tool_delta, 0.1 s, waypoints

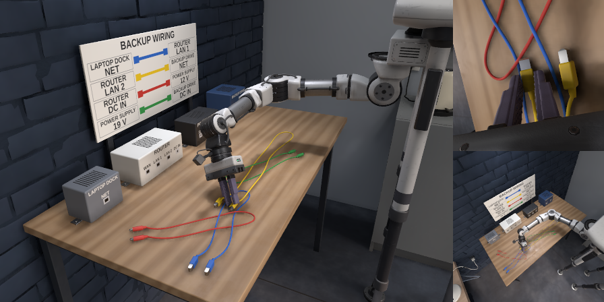R 10 575 875, 23 82 -52, -79 47 39, 15. Base. Camera 597, 0 43 90, 100 1 0

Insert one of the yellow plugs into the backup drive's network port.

R496502502467518484499 B500500500
